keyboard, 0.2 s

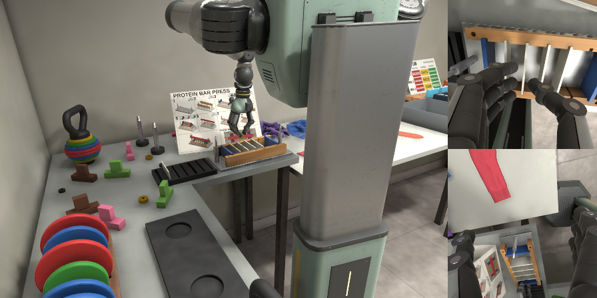R 425 287 1251, 0 100 1, 28 1 -96, 126, tips 0 -75 145, 23 74 147, 0 74 147, -23 74 147. L 54 422 1172, -7 100 -2, 90 7 42, 13, tips 0 16 145, 23 -15 147, 0 -14 147, -23 -15 147. Base. Camera 548, -2 39 92, 100 4 0

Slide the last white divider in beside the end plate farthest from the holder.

L> a37 r22 s17 l1 x1
